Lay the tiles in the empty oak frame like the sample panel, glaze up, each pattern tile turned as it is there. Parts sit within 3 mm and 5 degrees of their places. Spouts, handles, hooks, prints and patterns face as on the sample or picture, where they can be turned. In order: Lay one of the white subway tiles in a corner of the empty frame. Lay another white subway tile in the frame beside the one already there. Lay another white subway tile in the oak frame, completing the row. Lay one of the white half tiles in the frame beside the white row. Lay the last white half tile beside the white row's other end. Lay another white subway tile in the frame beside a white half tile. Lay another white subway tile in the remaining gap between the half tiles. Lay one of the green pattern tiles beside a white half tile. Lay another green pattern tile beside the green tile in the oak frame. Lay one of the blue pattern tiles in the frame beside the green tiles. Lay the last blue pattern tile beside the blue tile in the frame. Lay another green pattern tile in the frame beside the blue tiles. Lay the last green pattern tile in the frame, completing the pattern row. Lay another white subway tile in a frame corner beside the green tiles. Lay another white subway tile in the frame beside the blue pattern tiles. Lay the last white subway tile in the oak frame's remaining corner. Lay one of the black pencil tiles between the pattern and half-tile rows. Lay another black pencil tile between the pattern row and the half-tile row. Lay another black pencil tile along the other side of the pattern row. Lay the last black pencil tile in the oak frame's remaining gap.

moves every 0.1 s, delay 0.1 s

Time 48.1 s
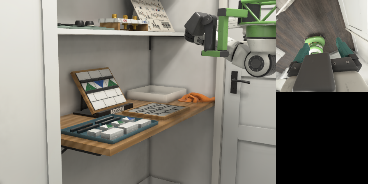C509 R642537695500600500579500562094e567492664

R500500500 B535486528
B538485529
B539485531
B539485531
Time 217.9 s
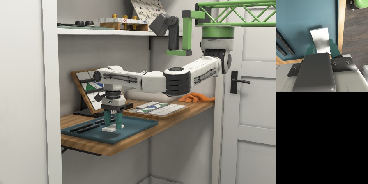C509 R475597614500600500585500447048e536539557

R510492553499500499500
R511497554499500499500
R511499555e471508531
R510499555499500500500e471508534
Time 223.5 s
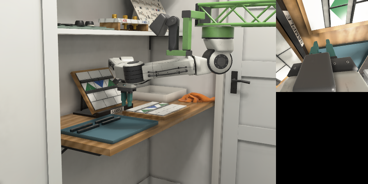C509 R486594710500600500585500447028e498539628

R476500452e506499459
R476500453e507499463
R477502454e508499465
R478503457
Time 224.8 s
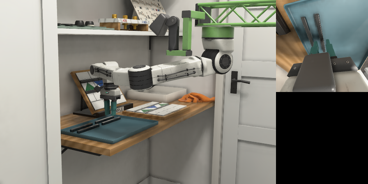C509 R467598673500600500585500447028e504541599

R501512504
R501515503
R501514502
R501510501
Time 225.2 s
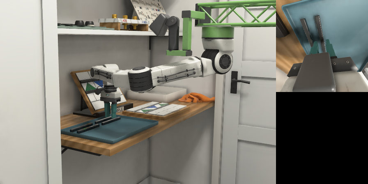C509 R467602674500600500585500447028e504543600

R500506500
R500502500
hold
R500500500500500500472
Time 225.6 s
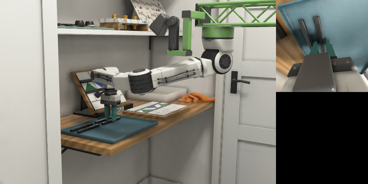C509 R467605674500600500585500447028e504545600

hold
hold
hold
hold
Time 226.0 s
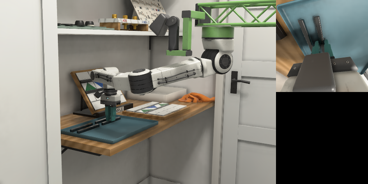C509 R467605674500600500585500447014e504545600

hold
R501498500
R501492500
R502485502e498490500
R509478510e496486503
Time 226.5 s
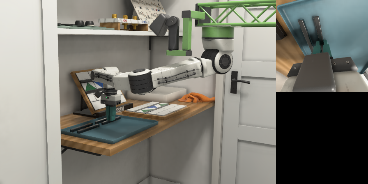C509 R467604674500600500585500447013e504545600

R519474521500500501500e494485509
R529479532501500502500
R535487538
R539494542501500501500
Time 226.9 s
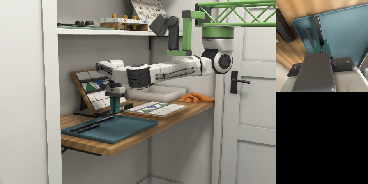C509 R474595682498600500585502447013e502540604

R540497543e492499532
R540499543500500502500
R539500542
R539500542501500501500
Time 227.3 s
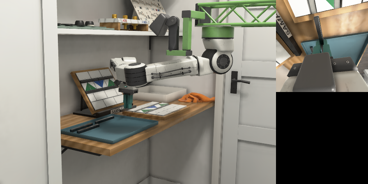C509 R490594699496600501585504447013e499540617

R540500542501500501500
R540499543501501502500e499499544
R539499543501501502500e501496546
R539499542501500502500
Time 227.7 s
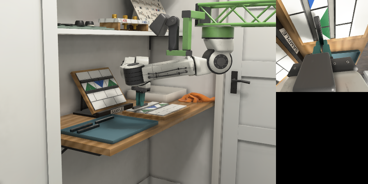C509 R509594719494600502584506447013e498540640

R539500542
R540500542501500501500
R539499542501500502500e513498549
R539500542501500502500e516497549
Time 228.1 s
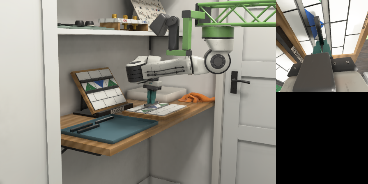C509 R523594734492600502585508447013e501541655

R538500540e519496548
R533501535501501501500
R526501528
R516504517501500501500
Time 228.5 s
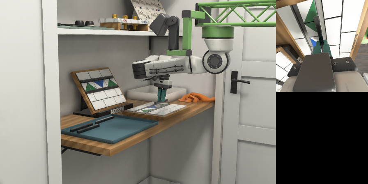C509 R538594751490599503584510447013e508539675

R507506508
hold
R500502500
hold
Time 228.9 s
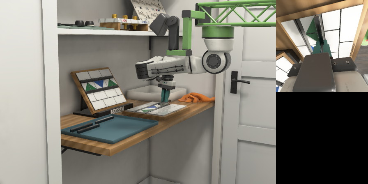C509 R543596756489599504584512447013e512540680

hold
hold
R500506499
R500512499
R500513499
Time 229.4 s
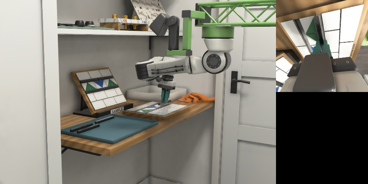C509 R543597755489599504584511447013e512541680

R500508500
R502503501
R504501502500500499500
R503501502499500497500
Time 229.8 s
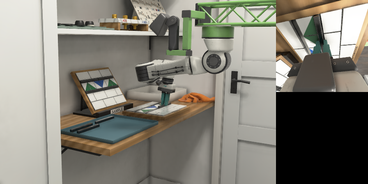C509 R543601755489599504584511447013e512543680

R500502501498500494500
R500502501498500492500
R499502500498500493500
R499501500499500496500
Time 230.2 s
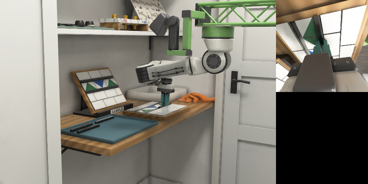C509 R543602756496600501585504447013e512545679

hold
hold
R500500500500500500510
R500500500500500500507
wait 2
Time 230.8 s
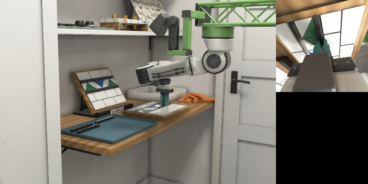C509 R543602756500600500585500447013e513546679

hold
hold
R501496500
R501491500
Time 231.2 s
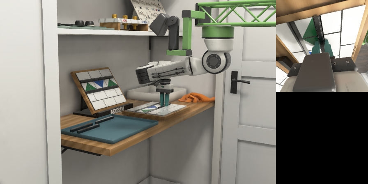C509 R543602756500600500585500447020e512546679

R495485495500500500508e495489497
R484481486
R473482476
R466488468
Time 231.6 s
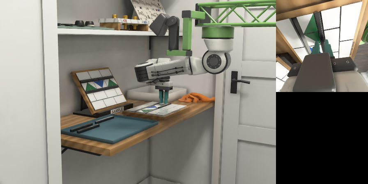C509 R540597753500600500585500447020e510543677

R462494464e482497460
R460498463e483497456
R460499463
R460500463
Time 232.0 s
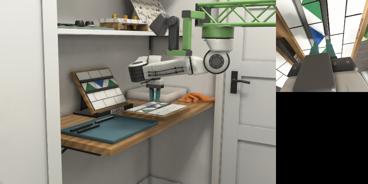C509 R525594740500600500585501447028e503542660

R460500464
R460500464e493497459
R460500463
R460499463
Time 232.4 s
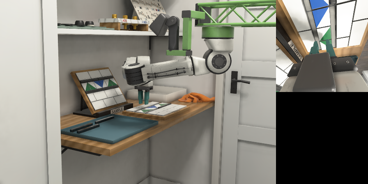C509 R508594724500600500585500447028e499542643

R460500463
R460500463
R460500463e501495468
R460499464e502495471
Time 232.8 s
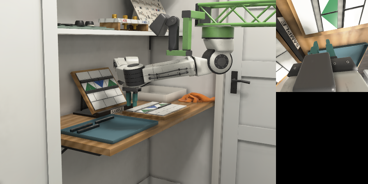C509 R492594709500600500585500447028e498542627

R459499464e503495472
R460500463500499500500e503496476
R460500463e503496479
R462501465e503497482
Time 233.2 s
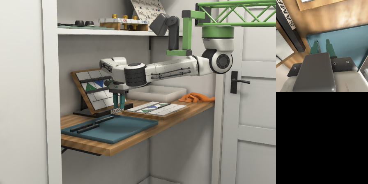C509 R473594692500600500585500447028e500540613

R466503469
R472505475
R481507483
R491509492
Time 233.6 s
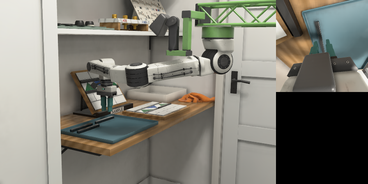C509 R460595681500600500585500447028e501540609

R498508497
hold
hold
hold
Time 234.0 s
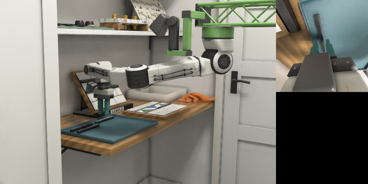C509 R458598679500600500585500447028e501541608

R501506502
R501512503
R501515503
R500513502
